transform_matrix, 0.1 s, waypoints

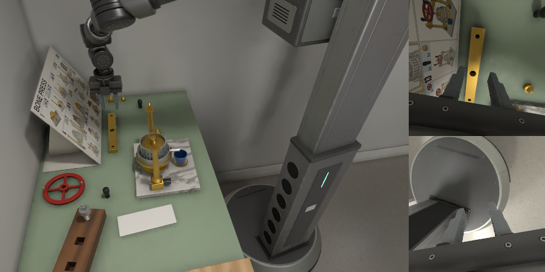R 84 -173 522, 3 24 -97, 47 -86 -20, 40. L 366 641 866, 0 0 -100, -25 -97 0, 40. Base. Camera -634 712 1572, 67 -33 -66, -39 -92 6
right matrix: 0.881 0.472 0.026 0.084 0.453 -0.859 0.236 -0.173 0.134 -0.196 -0.971 0.522; gripper: 0.040
left matrix: 0.969 -0.249 -0.002 0.366 -0.249 -0.969 -0.003 0.641 -0.001 0.003 -1.000 0.866; gripper: 0.040
base: 0.000 0.000 0.000

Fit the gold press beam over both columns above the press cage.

right matrix: 0.881 0.473 0.030 0.083 0.454 -0.860 0.235 -0.172 0.137 -0.193 -0.971 0.522
left matrix: 0.971 -0.239 -0.002 0.362 -0.239 -0.971 -0.001 0.643 -0.002 0.002 -1.000 0.867
